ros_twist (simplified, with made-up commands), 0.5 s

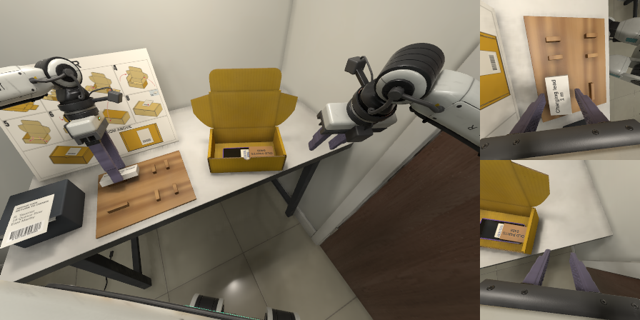R 540 -160 860, 40 8 -91, 21 -98 0, 47. L 417 410 790, -26 -18 -95, -77 -55 31, 70. Base. Head 9 49. Camera 147 12 1209, 65 10 -75, 15 -99 0

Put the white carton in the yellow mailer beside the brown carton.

right_twist: {linear: {x: 0.000, y: 0.000, z: 0.000}, angular: {x: 0.00, y: 0.00, z: 0.00}}
right_gripper: {position: 0.047}
left_twist: {linear: {x: -0.003, y: -0.003, z: -0.010}, angular: {x: 0.00, y: 0.00, z: 0.00}}
left_gripper: {position: 0.030}
cmd_vel: {linear: {x: 0.000, y: 0.000}, angular: {z: 0.000}}
head: {pan: 0.00, tilt: 0.00}
